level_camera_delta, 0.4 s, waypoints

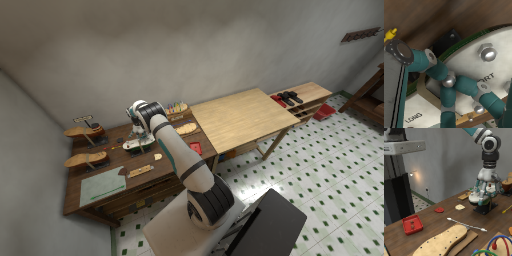R -366 862 677, 0 100 0, 36 0 -93, 13, tips 0 -14 132, 97 -32 141, 9 12 132, -8 12 132, -100 -32 140. Base. Camera 978, 0 75 66, 100 0 0

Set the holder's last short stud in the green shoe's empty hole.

R500500500500499500499t500500500i500500500m500500500r500499499l499500500 B500500500
